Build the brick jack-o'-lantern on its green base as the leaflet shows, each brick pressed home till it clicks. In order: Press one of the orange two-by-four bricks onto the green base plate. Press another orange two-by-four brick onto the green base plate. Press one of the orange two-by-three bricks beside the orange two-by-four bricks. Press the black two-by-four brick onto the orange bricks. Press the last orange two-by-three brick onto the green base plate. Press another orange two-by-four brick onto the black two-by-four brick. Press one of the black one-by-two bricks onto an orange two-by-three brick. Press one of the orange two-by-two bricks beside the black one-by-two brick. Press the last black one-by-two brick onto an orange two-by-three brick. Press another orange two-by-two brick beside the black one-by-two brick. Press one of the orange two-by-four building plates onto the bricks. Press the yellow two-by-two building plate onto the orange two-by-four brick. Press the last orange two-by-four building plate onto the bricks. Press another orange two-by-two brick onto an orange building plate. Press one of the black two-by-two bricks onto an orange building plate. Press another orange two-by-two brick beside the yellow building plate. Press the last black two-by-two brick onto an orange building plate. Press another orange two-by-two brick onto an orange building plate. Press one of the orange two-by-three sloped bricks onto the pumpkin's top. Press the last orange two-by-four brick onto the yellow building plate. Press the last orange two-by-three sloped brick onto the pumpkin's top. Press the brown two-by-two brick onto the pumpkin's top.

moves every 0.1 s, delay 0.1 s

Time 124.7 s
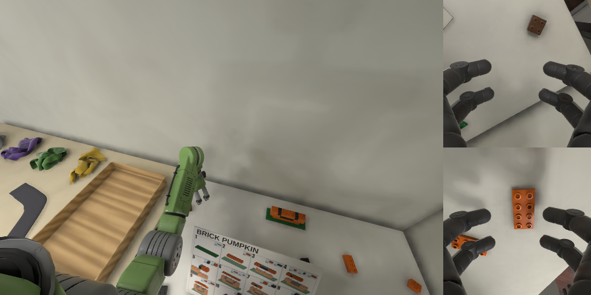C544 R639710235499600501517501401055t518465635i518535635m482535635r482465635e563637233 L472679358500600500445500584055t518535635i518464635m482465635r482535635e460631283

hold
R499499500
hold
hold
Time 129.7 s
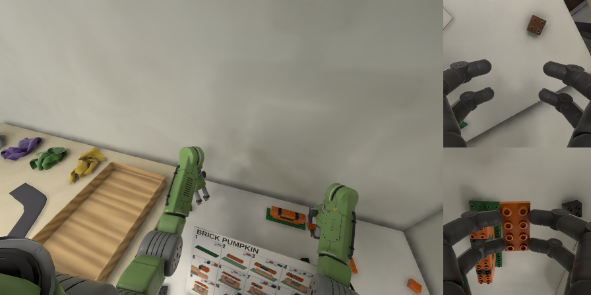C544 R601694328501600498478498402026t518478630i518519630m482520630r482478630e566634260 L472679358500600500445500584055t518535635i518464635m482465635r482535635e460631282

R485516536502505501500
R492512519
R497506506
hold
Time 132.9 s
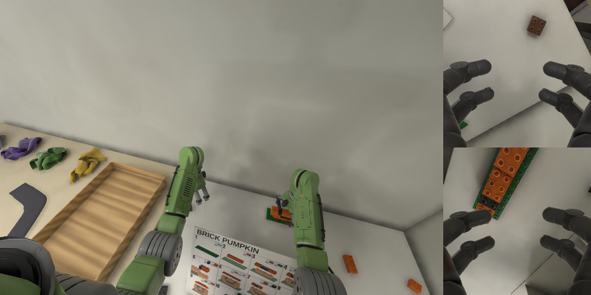C544 R571687337501600501536501407054t518466634i518535635m482535635r482464635e558632262 L472679357500600500445500584055t518535635i518464635m482465635r482535635e461631282

R446485485498455501500
R448487485498456500500
R455491487499462501500
R465495490499471501500
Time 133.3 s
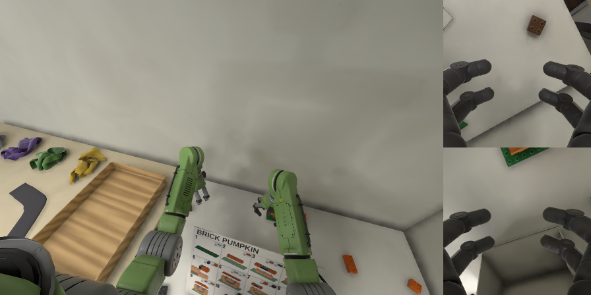C544 R549681331502600500584499446055t518465635i518535635m482536635r482464635e552630255 L472679357500600500445500584055t518535635i518464635m482465635r482535635e460631282

R480498494499484501500
hold
R500500499500499501500
hold
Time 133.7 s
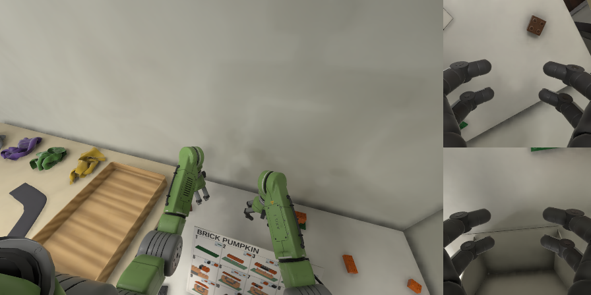C544 R542680329501600500593499464055t518465635i518535635m482536635r482464635e550629253 L472679358500600500445500584055t518535635i518464635m482465635r482535635e461631282

B499500501
B492500511
B480499528
B468499545
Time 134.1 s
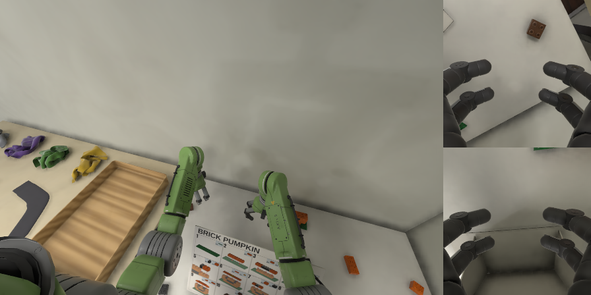C544 R542680328500600500593500464055t518465635i518535635m482536635r482464635e550629252 L472680356500600499445501584055t518535635i518464635m482465635r482535635e461631282

B463499552
B465499548
R499499498 B474499535
B488499516
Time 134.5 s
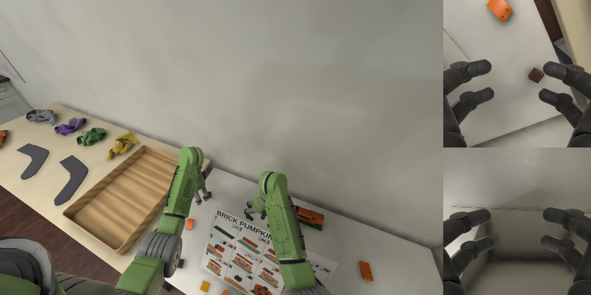C543 R543679330501600501593500464055t518465635i518535635m482536635r482464635e552629255 L473679358501600500445500584055t518535635i518464635m482465635r482535635e463631286

hold
hold
hold
hold
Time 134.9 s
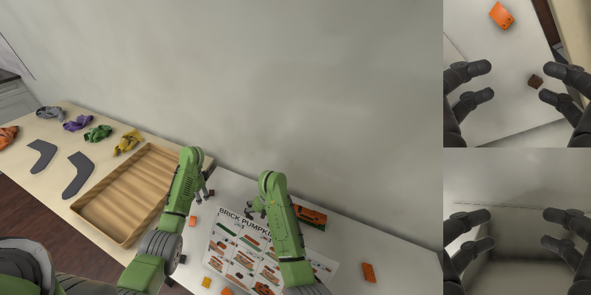C544 R542680329500600500593500464055t518465635i518535635m482536635r482464635e549629252 L472680357500600499445501584055t518535635i518464635m482465635r482535635e460631281

hold
hold
hold
hold
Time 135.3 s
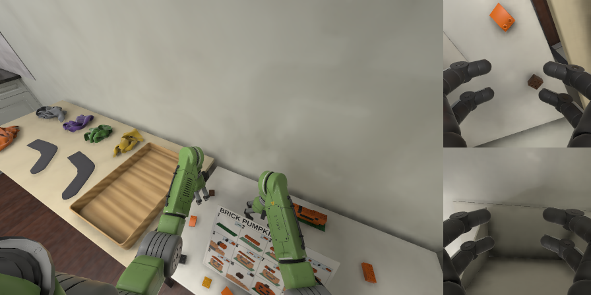C544 R542679329500600500593500464055t518465635i518535635m482536635r482464635e551629254 L473679358500600500445500584055t518535635i518464635m482465635r482535635e461631283

hold
hold
R489487501 L487496500
R477474503 L473493501
